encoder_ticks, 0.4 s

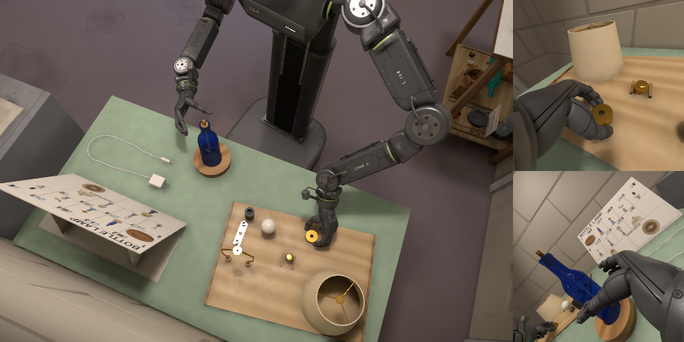R joints -23 16 -8 108 112 -28 -14, 397 -87 143, 23 97 -3, 97 -23 1, 81, tips 13 -9 104, 18 87 105, 3 88 105, -10 88 102, -24 86 87. L joints 54 65 -107 98 -1 -54 164, 472 392 24, 45 -22 -87, -44 -90 0, 41, tips 13 -12 104, 20 -65 105, 6 -68 105, -8 -34 55, -18 -33 50. Torso joints 784. Base. Camera 789 371 1126, -33 -20 -92, -56 83 2
1786,2231,1960,3280,3325,1729,1888,81,13,-9,104,18,87,105,3,88,105,-10,88,102,-24,86,87,2658,2790,835,3167,2038,1435,3918,41,13,-12,104,20,-65,105,6,-68,105,-8,-34,55,-18,-33,50,784,0,0,2048

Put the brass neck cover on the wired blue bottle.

1786,2231,1960,3280,3324,1729,1888,81,13,-9,105,18,87,105,3,89,105,-11,88,102,-24,86,87,2658,2790,835,3165,2039,1437,3918,34,13,-13,105,20,-63,105,6,-60,105,-8,-34,55,-18,-33,49,784,0,0,2048
